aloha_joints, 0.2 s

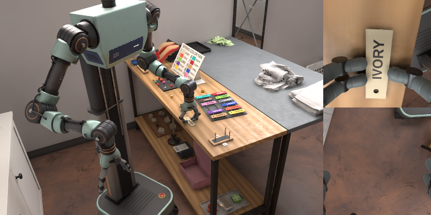R joints -15 39 112 38 -92 -77, 347 -385 146, 0 0 -100, 0 100 0, 126, tips 0 -75 146, 12 74 147, -12 74 147. L joints -24 12 100 11 -75 63, 268 299 2, 0 0 -100, -49 -87 0, 24, tips 0 21 130, 12 -20 130, -12 -20 131. Torso joints 892. Base. Camera 1056 -906 976, -55 66 -51, 79 60 -7
[-0.424, 0.210, 1.747, 0.197, -1.318, 1.101, 0.19, 0.000, 0.021, 0.130, 0.012, -0.020, 0.130, -0.012, -0.020, 0.131, -0.263, 0.684, 1.948, 0.658, -1.606, -1.336, 1.00, 0.000, -0.075, 0.146, 0.012, 0.074, 0.147, -0.012, 0.074, 0.147, 0.892, 0.000, 0.000, 0.000]

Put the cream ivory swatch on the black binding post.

[-0.424, 0.209, 1.748, 0.196, -1.318, 1.101, 0.07, 0.000, 0.017, 0.128, 0.012, -0.017, 0.129, -0.012, -0.017, 0.130, -0.263, 0.685, 1.948, 0.658, -1.606, -1.336, 1.00, 0.000, -0.075, 0.146, 0.012, 0.074, 0.147, -0.012, 0.074, 0.147, 0.892, 0.000, 0.000, 0.000]
